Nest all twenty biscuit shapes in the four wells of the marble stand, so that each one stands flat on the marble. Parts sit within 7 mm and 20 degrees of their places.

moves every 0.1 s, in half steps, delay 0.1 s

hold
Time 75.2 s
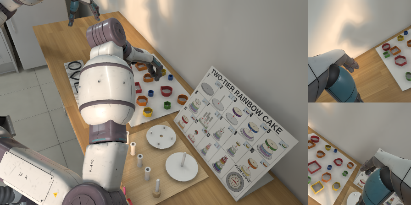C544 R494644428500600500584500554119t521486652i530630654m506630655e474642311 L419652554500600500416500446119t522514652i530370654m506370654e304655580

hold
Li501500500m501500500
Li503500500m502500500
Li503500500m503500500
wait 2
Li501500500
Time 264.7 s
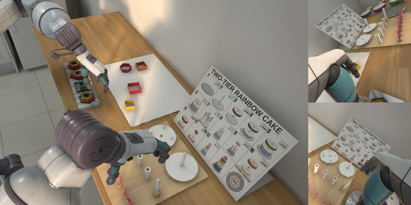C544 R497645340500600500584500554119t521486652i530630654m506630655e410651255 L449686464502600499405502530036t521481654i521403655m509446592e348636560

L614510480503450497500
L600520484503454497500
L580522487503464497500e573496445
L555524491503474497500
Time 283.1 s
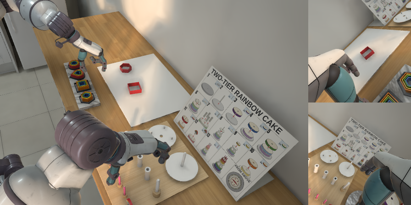C544 R497645340500600500584500554119t521486652i530630654m506630655e410650254 L437686499501600501401501488045t521487654i522398655m508446593e320635568

L595506583500548497500e539528496
L593512582499548499500e555528491
L585520573499544499500e560532488
L573522562500538497500
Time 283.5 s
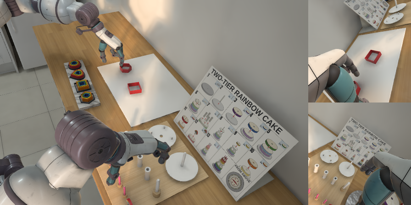C544 R497645340500600500584500554119t521486652i530630654m506630655e410650254 L460687518501600500404501530045t521487654i522398655m508445593e329641567

L548526545500526497500
L529520527500516497500
L513510512501508499500
hold
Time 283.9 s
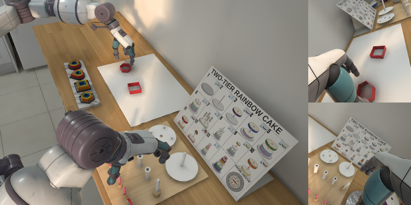C544 R497645340500600500584500554119t521486652i530630654m506630655e410650254 L472692529502600498413502550045t521487654i522398655m508445593e339648564

hold
hold
L501514499
L500528497
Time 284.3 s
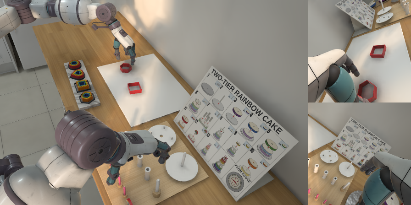C544 R497645340500600500584500554119t521486652i530630654m506630655e410650254 L472692529502600499414502550045t521487654i522398655m508445593e340648564

L499534499e496508502
L500528500
L500524500
L500526500
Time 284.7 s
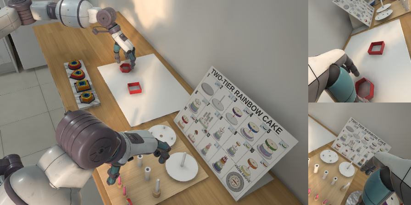C544 R497645340500600500584500554119t521486652i530630654m506630655e410650254 L472698529502600499414502550045t521487654i522398655m508445593e340650564

L499516501
hold
L500500500
hold
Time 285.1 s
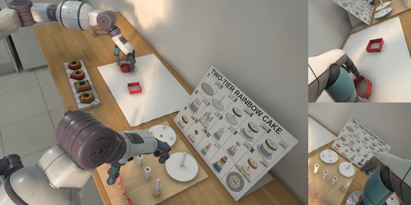C544 R497645340500600500584500554119t521486652i530630654m506630655e410650254 L472701529502600499414502550045t521487654i522398655m508445593e339652564

Lt500499500i500501500
Lt500495500i500505500
Lt500492500i500508500
Lt500489500i500510500
Lt500498500i500502500
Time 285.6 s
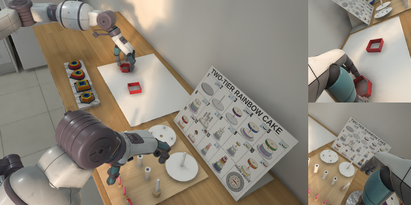C544 R497645340500600500584500554119t521486652i530630654m506630655e410650254 L472702529502600499414502550036t521481654i522404655m508445593e340652564

Lt500495499i500505499m500500497
Lt501492499i501509499m500501496
hold
L500496500t501491499i501510499m500500496
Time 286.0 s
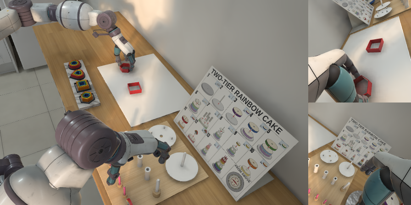C544 R497645340500600500584500554119t521486652i530630654m506630655e410650254 L472702529502600499414502550032t521478653i522407654m508446590e340652564

L500478500t500490499m500500496
L500460500i501509499m500500496
L497454494t500490499m500500496
L491458486500502500500e497474500
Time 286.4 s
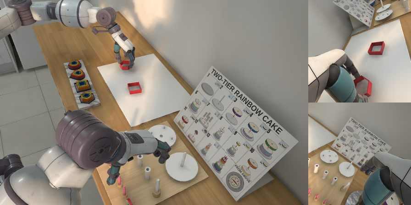C544 R497645340500600500584500554119t521486652i530630654m506630655e410650254 L472696529502600499414502550030t521478653i522408655m509446585e340650564

L479462467m500500496
L463466443500504500500
L449476423500504500500m500499497
L441488407500504500500e471486508
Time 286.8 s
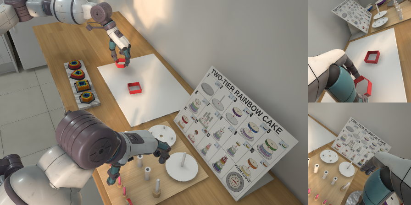C544 R497645340500600500584500554119t521486652i530630654m506630655e410650254 L466688519502600499415502552030t521477653i522408655m509446581e337646565

L437498400499506501500e475486507
L437500400499506501500e479486505
L437502403499506501500e483486503
L436500402
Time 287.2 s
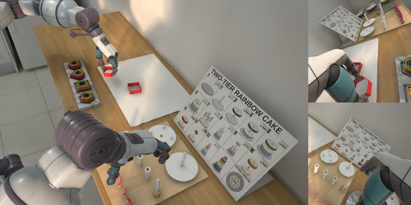C544 R497645340500600500584500554119t521486652i530630654m506630655e410650254 L452688498502600500417502555031t521477653i522408655m509445580e331642567

L436502402499504501500
L437506403499506501500e500494500
L445510413499506501500e504490498
Re500500500 L453512424499504501500
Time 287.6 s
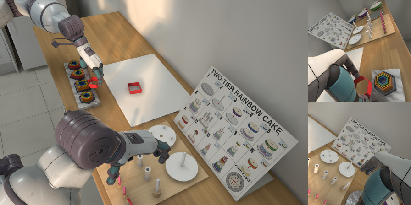C544 R497645340500600500584500554119t521486652i530630654m506630655e410650254 L439688477502600500418502558031t521477653i522408655m509445580e330640567

L466514446499504501500
L479514467
L491506486
L496502496
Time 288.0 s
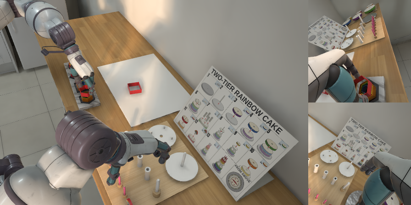C544 R497645340500600500584500554119t521486652i530630654m506630655e410650254 L432691467502600500420502560031t521477653i522408655m509445580e332640566

hold
hold
hold
L501504499
L500508497
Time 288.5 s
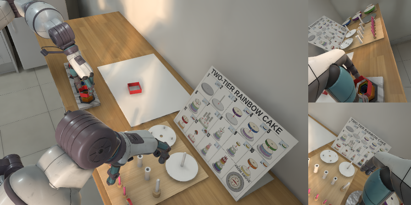C544 R497645340500600500584500554119t521486652i530630654m506630655e410650254 L432691466502600499420502560031t521477653i522408655m509445580e332640566

L499512499
L499512499
L500512500
L500510500e500500500
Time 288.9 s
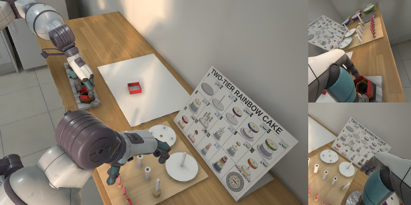C544 R497645340500600500584500554119t521486652i530630654m506630655e410650254 L432694466502600499420502560031t521477653i522408655m509445580e332641566

L500510500e500498500
L500510500500502500500
L500512500
L500512500
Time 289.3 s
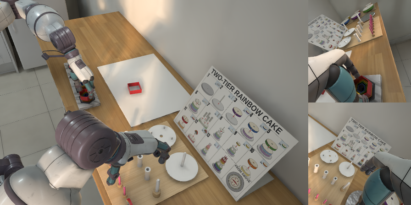C544 R497645340500600500584500554119t521486652i530630654m506630655e410650254 L432696466501600499420502560031t521477653i522408655m509445580e332642566

L500512500
L500510500
L500510500
L500512500
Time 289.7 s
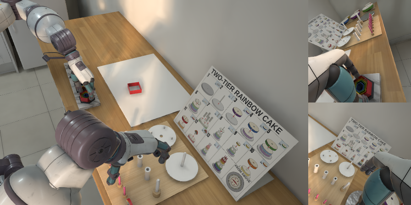C544 R497645340500600500584500554119t521486652i530630654m506630655e410650254 L432698466501600499420502560031t521477653i522408655m509445580e332643566

L500498500
hold
L500498500
hold
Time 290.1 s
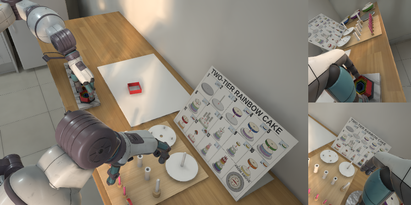C544 R497645340500600500584500554119t521486652i530630654m506630655e410650254 L432698466501600499420502560031t521477653i522408655m509445580e332644566

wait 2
L500498500500500494500
L499494499501502487500
L497490500501502482500
L497496500501502484500
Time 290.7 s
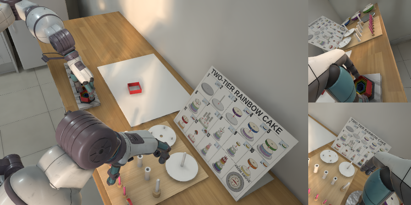C544 R497645340500600500584500554119t521486652i530630654m506630655e410650254 L432698466506600499421505561031t521477653i522408655m509445580e331644567

L497506500
L500512500
L503512500t502491499m500499499
L501512501
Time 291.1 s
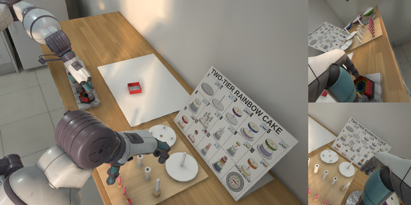C544 R496645340500600500584500554119t521486652i530630654m506630655e410650254 L432698466513599500422510561031t521477653i522408655m509445580e328646568

L500510500
L500500500
hold
hold
